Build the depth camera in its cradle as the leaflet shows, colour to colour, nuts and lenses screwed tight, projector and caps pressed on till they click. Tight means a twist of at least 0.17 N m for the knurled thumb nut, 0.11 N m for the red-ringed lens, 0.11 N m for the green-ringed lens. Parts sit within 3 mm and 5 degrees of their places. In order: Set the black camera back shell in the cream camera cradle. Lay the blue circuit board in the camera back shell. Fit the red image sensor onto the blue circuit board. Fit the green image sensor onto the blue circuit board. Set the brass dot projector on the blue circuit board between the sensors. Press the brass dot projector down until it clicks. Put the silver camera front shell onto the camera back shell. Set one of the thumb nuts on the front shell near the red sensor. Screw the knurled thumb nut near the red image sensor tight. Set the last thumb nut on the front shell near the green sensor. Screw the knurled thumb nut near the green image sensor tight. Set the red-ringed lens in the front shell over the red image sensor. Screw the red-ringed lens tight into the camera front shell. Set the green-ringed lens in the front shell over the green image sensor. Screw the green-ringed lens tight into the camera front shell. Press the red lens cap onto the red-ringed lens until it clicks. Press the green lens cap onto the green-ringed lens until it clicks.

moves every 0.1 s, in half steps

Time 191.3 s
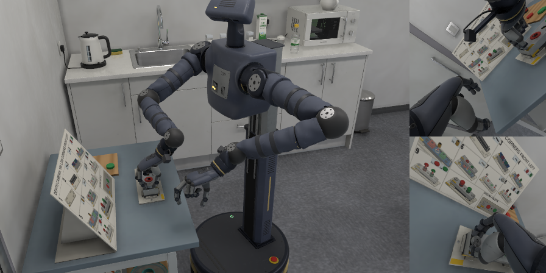C528 R444710542500600500400500494022t515527624i524562625m506566625r490543556l478542551e438653616 L486695496475594475595529513066t515494625i524413625m507413625r490460566l479461559e590621491

R500500500500406500500m500503500l500499503
R501500502499396498500t499497500r500498507l501498506e442464570
R501500502499398498500t499498501i500502501m501500500r500500504l500499503
R500500500500414500500r500500504l500500503
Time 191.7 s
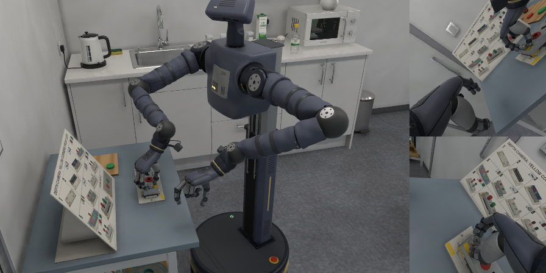C528 R444710542500600500429500429029t515524624i524568625m506568625r490541563l478539557e426646630 L486695497475594475595529513066t515494625i524413625m507413625r490460566l479461559e590621491

R502500499500436500500t500503500m500499500r500499504l500500503e474474539
R500500500498464499500t500502500m500501500r500499503l501499503
Rm500501500l501499502
Rm500501500
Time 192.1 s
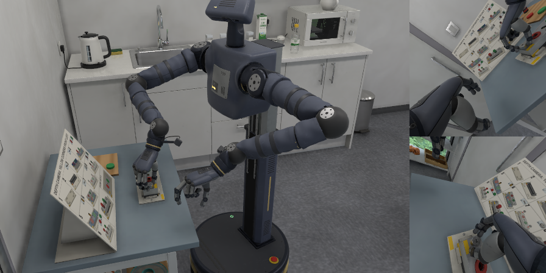C528 R444710542500600500447500415028t515525624i524568626m506569625r490540566l479539560e423643635 L486695497475594475595529513066t515494625i524413625m507413625r490460566l479461559e590621491

R500500500500500500500
Rt499504500i500495500m500496500
R500502500500502500500t500505500i500494500m500495500
Rt500505500i500494500m500495500
R500502500500504500500t500500499i500494500m500495500
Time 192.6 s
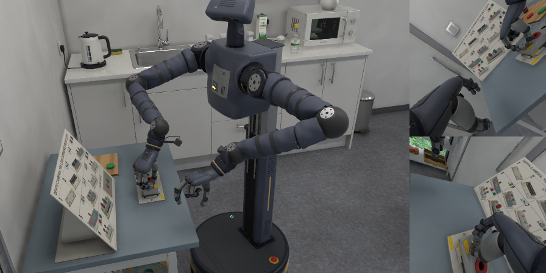C528 R444709542500600500446500416021t515527625i524563626m506564625r490540566l479539560e423643635 L486695497475593475595529513066t515494625i524413625m507413625r490460566l479461559e590621491

R499502498500506500500i500494499m500495500
R499502498500508500500i500498499m500495500
R500500500500516500500m500495500
R501500502500536500500i500499500m501500500
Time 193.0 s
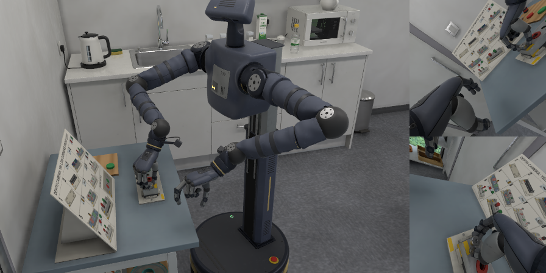C528 R444710542500600500442500419019t515525624i524560625m506559625r490540566l479539560e424644634 L486695496475594475595529513066t515494625i524413625m507413625r490460566l479461559e590621491

R501502502500554500500t501511498i499494499m500496498r500500499l500500499e521518465
R502502499500558500500t502521495i498490497m499491496r500500497l500500497
R502502499502556501500t503527491i497487495m498486493l501500497
R501502502502552499500m499486493r500500497
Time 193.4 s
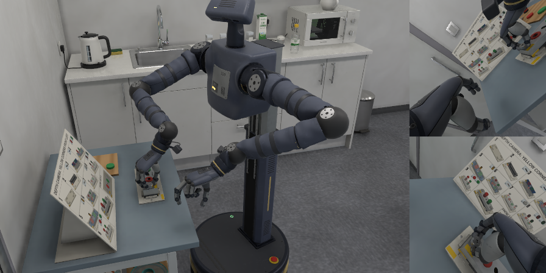C528 R444710542500600500414500450015t512529624i523557625m506560626r490540564l479539557e429648626 L486695496475594475595529513066t515494625i524413625m507413625r490460566l479461559e590621491

R499502502500546500500t506526491i498488495m499484492r500500497l501501497
R499500502500528500500t508525492
Rt510525491i498489496m499483492r500500497
R501500502m500484493r500500497l500500498
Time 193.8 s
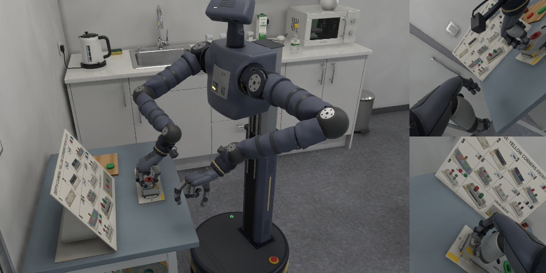C528 R444710542500600500405500469013t510530623i524556625m505559625r490540560l479540554e432651622 L486695496475594475595529513066t515494625i524413625m507413625r490460566l479461559e591621491

hold
hold
R500500500500506500500t511525491i497488495r500501498l500501498
R500500500500516500500
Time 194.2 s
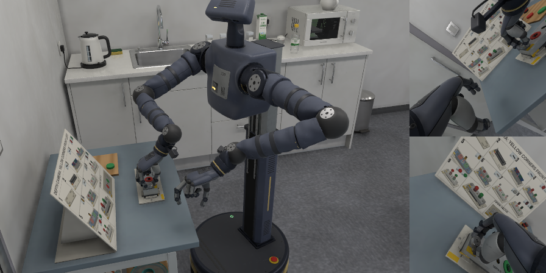C528 R444710542500600500404500471013t510530623i524556625m505559626r490540558l479540552e432651622 L486695497475594475595529513066t515494625i524413625m507413625r490460566l479461559e590621491

R501502502500532500500e518504478
R501502502500544500500t512525491m500484492r499501499l500501499
R501502502502532499500
R501502502502514499500
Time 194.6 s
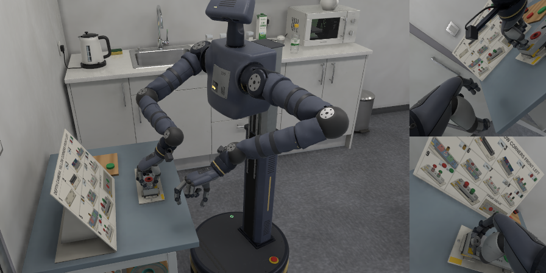C528 R444710542500600500400500494013t510530623i525555625m507560626r490541556l478541551e437652617 L486695496475594475595529513066t515494625i524413625m507413625r490460566l479461559e590621491

Rt513525491m498483492r500502499
hold
R501502502500506500500t514525491i496488495
R501502502500542500500
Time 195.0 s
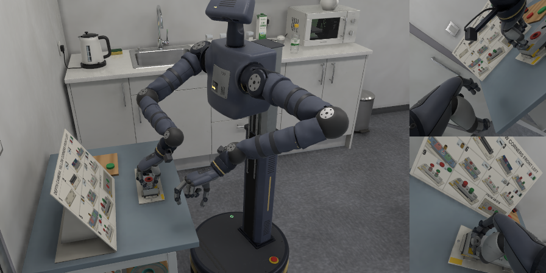C528 R444710542500600500400500496012t510530623i525555625m506560626r490543556l478542551e437652617 L486695496475594475595529513066t515494625i524413625m507413625r490460566l479461559e590621491

R501502502499576498500t515525491e549516454
R501502502500580500500e546500451
R503502503500564500500
R503502503500536500500t516526490m500484492
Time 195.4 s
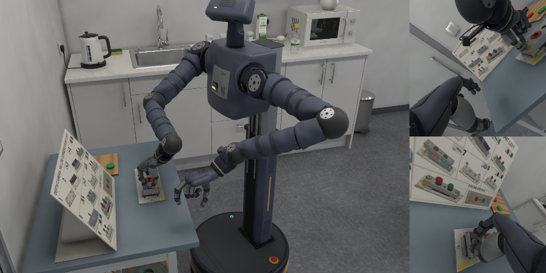C528 R443709542499600500411499545008t521533623i523552624m505560625r490543556l478542551e446653608 L486695496475594475595529513066t515494625i524413625m507413625r490460566l479461559e590621491

Rt502523491m500483492
R507504504499502498500t493515494m500487495
hold
Rt493516494i499492498m498487495
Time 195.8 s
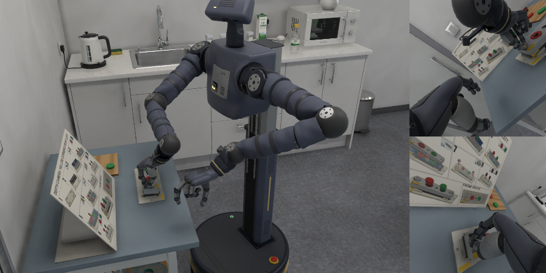C528 R443709542499600500414499551000t526540621i522550623m507555624r490543556l478542551e447654607 L485695497475594475595529513066t515494625i524413625m507413625r490460566l479461559e590621491

hold
Rt493510497i499497499m499492497r500499502l500499501
R508506500t493497501i500508501m501503499r500499504l501498505
Rt491487502i502517502m501512500r500498508
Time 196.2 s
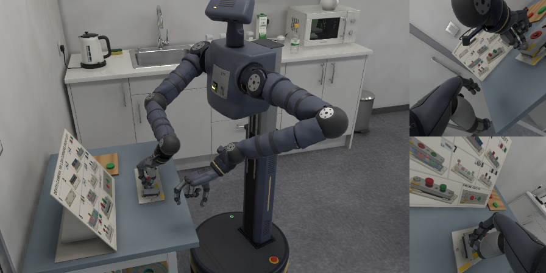C528 R443709542499600500414499551000t525540622i523551624m506556625r490542558l478540552e447654607 L485695497475594475595529513066t515494625i524413625m507413625r490460566l479461559e590621491

Rt491485502i501511501m500513500r500499505l501499507
Rt489482503i501517502m500511501
Rt489489501i500509501m500504501r500500502
Rt497498501
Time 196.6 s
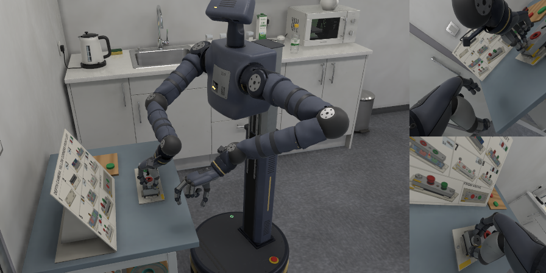C528 R444710542500600500414500550031t514523624i524568625m506569625r490541563l479539559e447654607 L486695497475594475595529513066t515494625i524413625m507413625r490460566l479461559e591621492

Rt500502500i500503500m500499500r500500502l500500501
Rt502504500m500499500r500500502
Rm500499500
Rt501501500r500499501
Ri500499500
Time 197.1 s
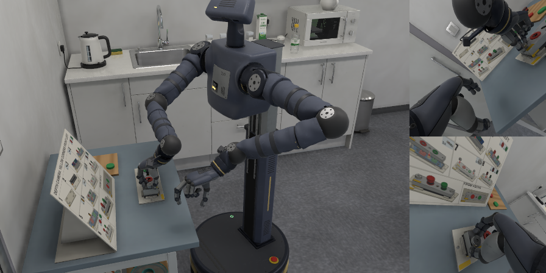C528 R444710542500600500414500550029t514525625i524570625m506568625r490541566l479539560e447654607 L486695497475594475595529513066t515494625i524413625m507413625r490460566l479461559e590621491

R500498500t501497500i500501500m500503500e496492499
R499480502498498501500t500497500m500504500e484478501
R494460508495496504500e469466509
R479466527486482510500m500501500e444474544
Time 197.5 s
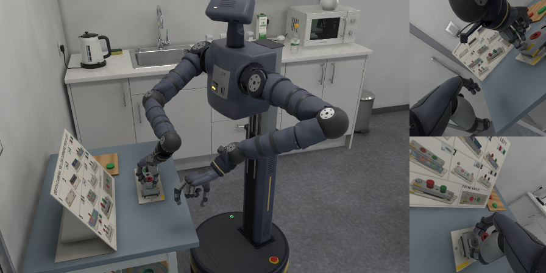C528 R443705543499600498413500549034t515523625i524571625m506571625r490540566l479539560e444650608 L486695496475594475595529513066t515494625i524413625m507413625r490460566l479461559e590621491

R463484549477464520500e422488586
R447496568476452524500e414490611
R440502579483446526500e419476620
R437504582494442527500e430462621
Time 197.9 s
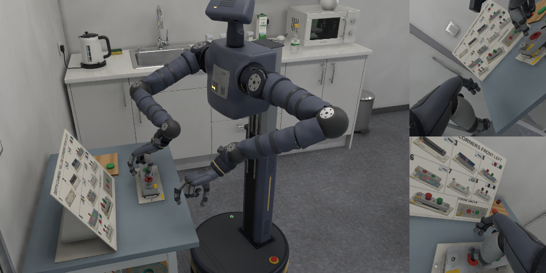C528 R432704555485597480402489519034t515523625i524571625m506571625r490540566l479539560e427646629 L485695497475594475595529513066t515494625i524413625m507413625r490460566l479461559e590621491

R436506580502440527500e445464623
R434506578508440527500
R432508579512440526500
R425506571514440525500e479444619
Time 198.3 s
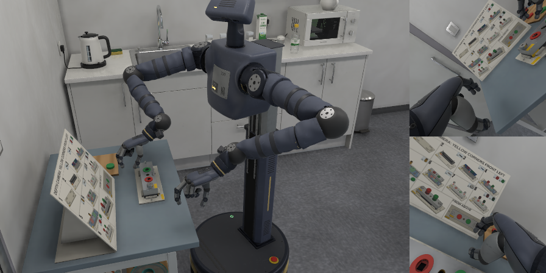C528 R418705572476594476408470474034t515523625i524571625m506571625r490540566l479539560e417637656 L486695496475594475595529513066t515494625i524413625m507413625r490460566l479461559e590621491

R418506560515440523500e490440612
R411506546518438518500e499444594
R405508533521438515500e501436566
R399506518522438512500e500438529
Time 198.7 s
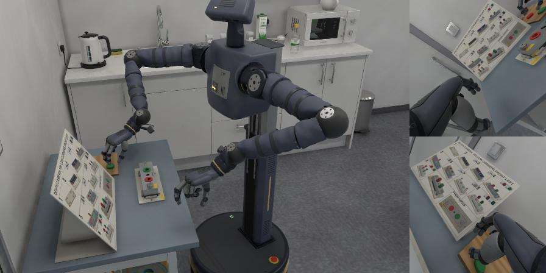C528 R399707582473594477435465433034t515523625i524571625m506571625r490540566l479539560e416624675 L486695497475594475595529513066t515494625i524413625m507413625r490460566l479461559e590621491

R393506507523440508500e498444494
R392506501525442501500
R393502499527442494500
R410500498526450488500
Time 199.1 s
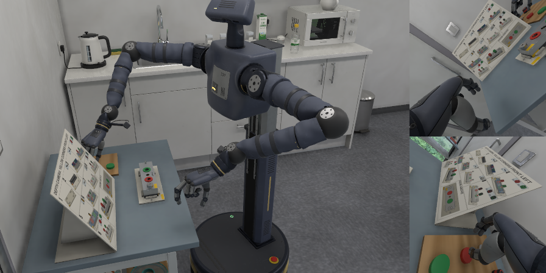C528 R376708584480597485472480406034t515523625i524571625m506571625r490540566l479539560e415615670 L486695497475593475595529513066t515494625i524413625m507413625r490460566l479461559e591621492

R434500497522462483500
R449500497519470480500e499532434
R456504499515474481500e504556438
R467520502512482486500e507568441
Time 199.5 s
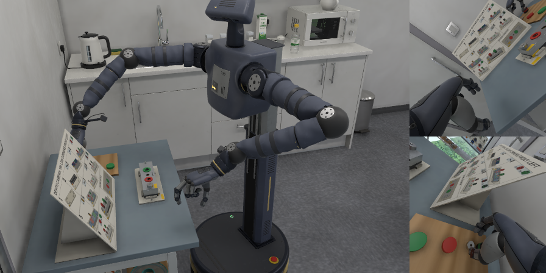C528 R365708584494600495492495400034t515523625i524571625m506571625r490540566l479539560e415621655 L486694496475594475595529513066t515494625i524413625m507413625r490460566l479461559e590621491

R481526499508490491500e509560453
R490516501505496496500e510532476
hold
hold
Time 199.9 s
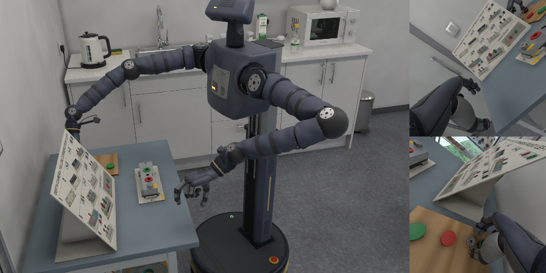C528 R362712584500600500499500400034t515523625i524571625m506571625r490540566l479539560e416629648 L485695496475594475595529513066t515494625i524413625m507413625r490460566l479461559e590621491

hold
R500514500
R500528500e505532496
R502532499
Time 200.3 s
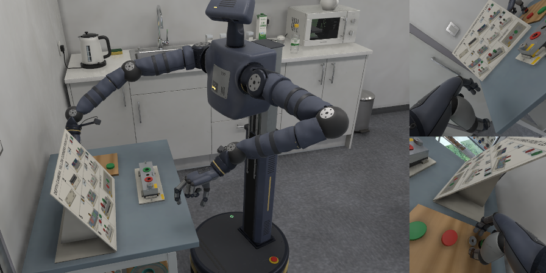C528 R362715584500600500499500400034t515523625i524571625m506571625r490540566l479539560e417632648 L486695497475594475595529513066t515494625i524413625m507413625r490460566l479461559e590621491

R501526502
hold
R500504500
hold
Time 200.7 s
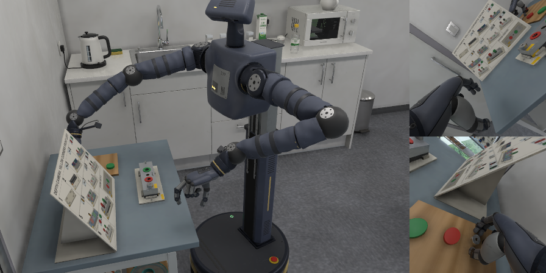C528 R362718584500600500499500400034t515523625i524571625m506571625r490540566l479539560e418636647 L486695497475594475595529513066t515494625i524413625m507413625r490460566l479461559e590621491

hold
Rt500505500i500496500m500496500
Rt500506500m500495500
Rt500506500i500496500m500495500
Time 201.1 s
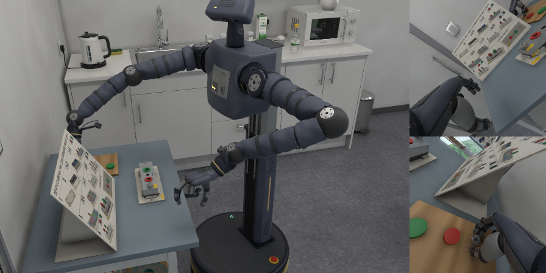C528 R362719584500600500499500400026t515527625i524568625m506567625r490540566l479539560e418636647 L486695497475594475595529513066t515494625i524413625m507413625r490460566l479461559e590621491

Rt500505500i500496500m500495500
Rt500505500i500496500m500495500
Rt500505500i500496500m500495500
Rt500500499i500495500m500499500
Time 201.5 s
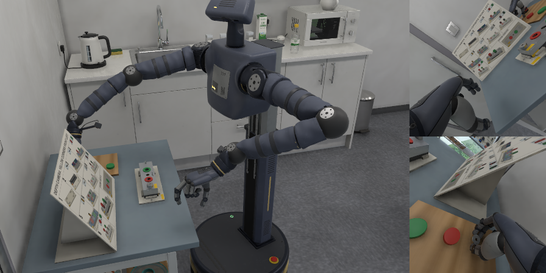C528 R362719584500600500499500400018t515531625i524564625m506563626r490540566l479539560e418636647 L486695497475594475595529513066t515494625i524413625m507413625r490460566l479461559e590621491

Rt500505499i499498500m500498499
Rt501513496i499496498m500495497r500501498l500500498
Rt502520494i499494498m500492497r500500497
Rt501515496i499494498m500494498r500500497l501500497
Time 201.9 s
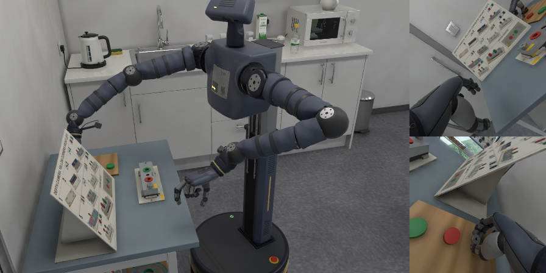C528 R362719584500600500499500400016t515533624i524564625m507563625r490540564l479539558e418636647 L486695497475594475595529513066t515494625i524413625m507413625r490460566l479461559e590621491

Ri499493498m499493498r500500497
Rr500500497l501501498
Rt501513496r500500497l500500498
hold
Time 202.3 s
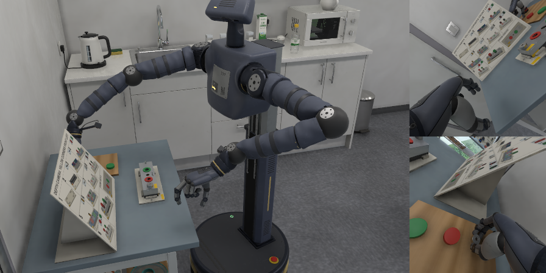C528 R362719584500600500499500400015t515533624i524564625m506562625r490540560l479540555e418636647 L486695497475594475595529513066t515494625i524413625m507413625r490460566l479461559e590621491

R500496500r500500497l500500498
R504478501499496502500
R511460501498486507500r500501497l500501498e489464539
R528462504495468518500t501514495i499492498m500493497l500501498
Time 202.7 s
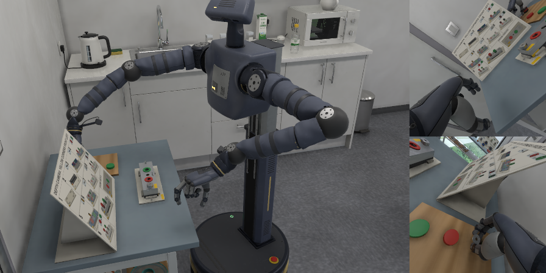C528 R363713584496600499507499400015t515533624i524564625m505562625r490540558l479540553e416632651 L486695496475594475595529513066t515494625i524413625m507413625r490460566l479461559e590621491

R546476507492450528500t501513496i499493498
R554486507492440530500r499501499l500501499
R554490507496436528500t501515495i498492498l500501499
R556490506499434525500t501517494i498491497m500492496r499502499
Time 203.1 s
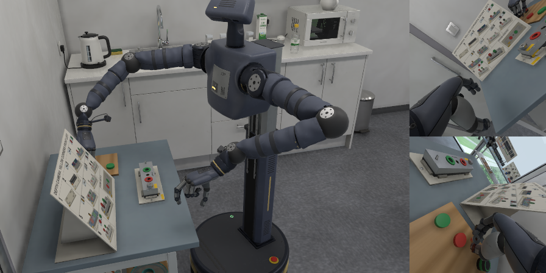C528 R374710585477597488549501413015t515533624i524564625m506562625r490541556l478542551e415626662 L486695497475594475595529513066t515494625i524413625m507413625r490460566l479461559e590621491

R556490506504434520500t501519493i498490497m500491496
R556490506510434518500
R556490504512432517500
R557490504515432514500
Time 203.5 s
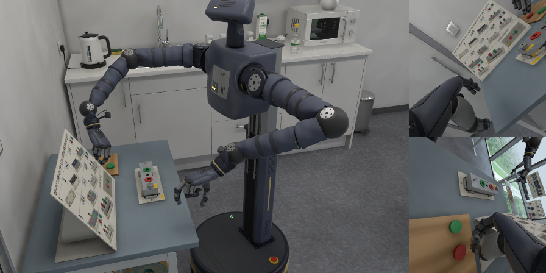C528 R386708586471594481584516448015t515533624i524564625m506562625r490543556l478542551e414622664 L486695497475594475595529513066t515494625i524413625m507413625r490460566l479461559e590621491

R556488506517434514500
R556488506517434514500
R556490506519434513500
R556490504519436513500e504462459
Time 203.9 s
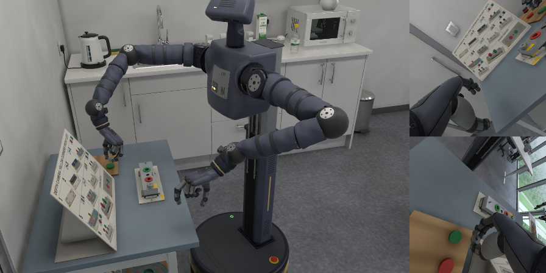C528 R398706587471593478596529497015t515533624i524564625m506562625r490543556l478542551e415616659 L486695497475594475595529513066t515494625i524413625m507413625r490460566l479461559e590621491

R555488502518436511500e505468461
R557488502518434511500e505482467
R557488502518434511500e505488467
R555490502520434511500
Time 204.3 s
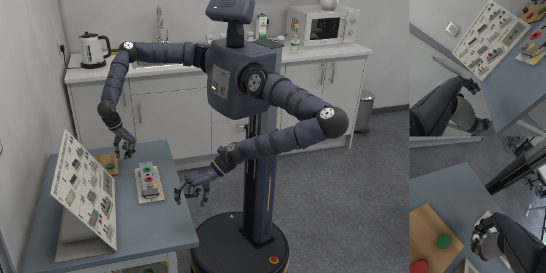C528 R410703588474594477582534546015t515533624i524564625m506562625r490543556l478542551e416611651 L486695497475594475595529513066t515494625i524413625m507413625r490460566l479461559e590621491

R554488498519434509500
R553490495522434504500
R552492491524436497500
R548496487527436492500e518508436
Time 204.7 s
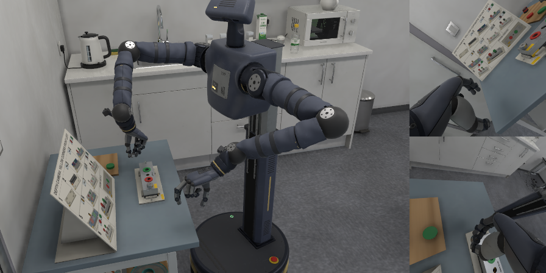C528 R422701587483597481549524584015t515533624i524564625m506562625r490543556l478542551e419607640 L486695497475594475595529513066t515494625i524413625m507413625r490460566l479461559e590621491

R547498488528438488500e514534448
R547498488527438486500e514544450
R545502489525442486500
R533514490518456490500t500518494
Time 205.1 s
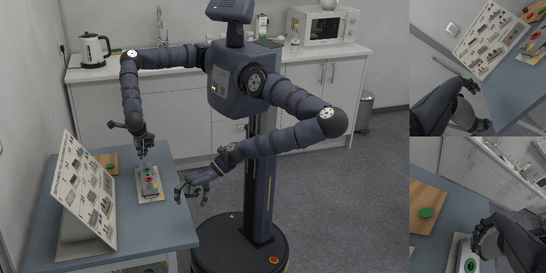C528 R432702584498600496508504600015t515533624i524564625m506562625r490543556l478542551e422614628 L485695497475594475595529513066t515494625i524413625m507413625r490460566l479461559e590621491

R521524494511474495500t499515495i499491497m500493497
R510518499506488498500t499512496i499493498m501494498
hold
hold
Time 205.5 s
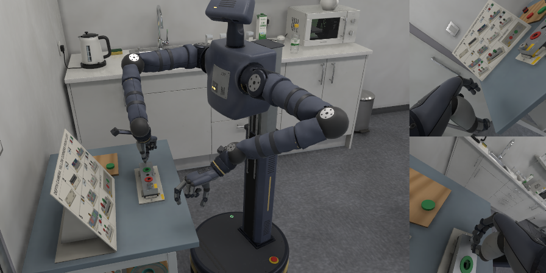C528 R434705584500600500500500600016t513532624i524563625m507563625r490543556l478542551e424616624 L485695497475594475595529513066t515494625i524413625m507413625r490460566l479461559e590621491

Rt501513496
R500500500
R498500499
R496502499t502514496i499493498m499493497
